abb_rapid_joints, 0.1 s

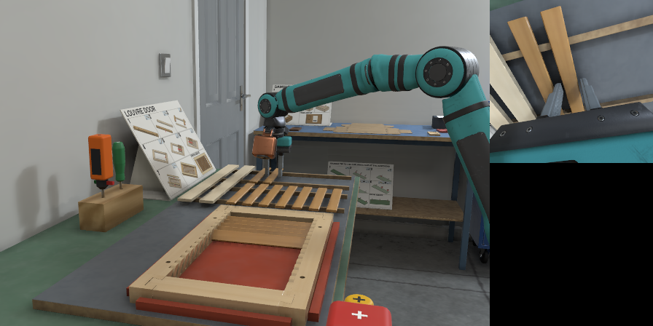R joints 38 21 85 0 74 -118, 687 -495 43, 0 0 -100, -98 19 1, 33. Camera 662 1038 387, 8 -98 -20, -100 -8 0
MoveAbsJ [38.3,21.1,84.9,0.1,74.1,-117.6], vmax, fine, tool0;
g_MoveTo 32.8;

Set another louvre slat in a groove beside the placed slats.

MoveAbsJ [38.3,21.1,85.1,0.1,73.9,-117.6], vmax, fine, tool0;
